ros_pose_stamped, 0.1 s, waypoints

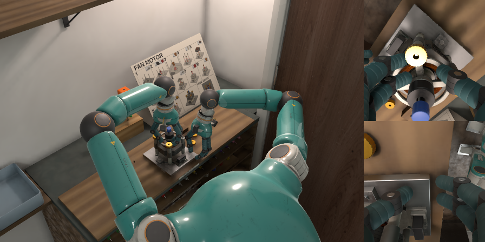R 448 -162 42, -3 28 -96, -98 -20 -2, 26, tips 0 -22 145, 12 21 146, -12 22 147. L 484 -59 134, 0 0 -100, 67 74 -1, 29, tips 0 22 145, 12 -26 148, -12 -22 146. Base. Camera -371 440 1046, 64 -42 -64, -56 -83 -1
right_pose: {position: {x: 0.4483, y: -0.1615, z: 0.0418}, orientation: {x: -0.768, y: 0.625, z: 0.102, w: 0.099}}
right_gripper: {position: 0.0260}
right_thumb: {thumb_x: 0.0000, thumb_y: -0.0219, thumb_z: 0.1446}
right_index: {index_x: 0.0115, index_y: 0.0209, index_z: 0.1465}
right_middle: {middle_x: -0.0115, middle_y: 0.0216, middle_z: 0.1467}
left_pose: {position: {x: 0.4844, y: -0.0588, z: 0.1345}, orientation: {x: -0.360, y: -0.933, z: 0.002, w: 0.001}}
left_gripper: {position: 0.0294}
left_thumb: {thumb_x: 0.0000, thumb_y: 0.0225, thumb_z: 0.1453}
left_index: {index_x: 0.0115, index_y: -0.0265, index_z: 0.1476}
left_middle: {middle_x: -0.0115, middle_y: -0.0216, middle_z: 0.1463}
base: {forward: 0.0000, left: 0.0000, turn_left: 0.000}

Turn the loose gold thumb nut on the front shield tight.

right_pose: {position: {x: 0.4476, y: -0.1634, z: 0.0314}, orientation: {x: -0.764, y: 0.630, z: 0.110, w: 0.087}}
right_gripper: {position: 0.0329}
right_thumb: {thumb_x: 0.0000, thumb_y: -0.0288, thumb_z: 0.1483}
right_index: {index_x: 0.0115, index_y: 0.0210, index_z: 0.1464}
right_middle: {middle_x: -0.0115, middle_y: 0.0215, middle_z: 0.1467}
left_pose: {position: {x: 0.4554, y: -0.0393, z: 0.1345}, orientation: {x: -0.368, y: -0.930, z: 0.000, w: 0.001}}
left_gripper: {position: 0.0269}
left_index: {index_x: 0.0115, index_y: -0.0207, index_z: 0.1466}
left_middle: {middle_x: -0.0115, middle_y: -0.0208, middle_z: 0.1462}
base: {forward: -0.0003, left: 0.0001, turn_left: 0.001}
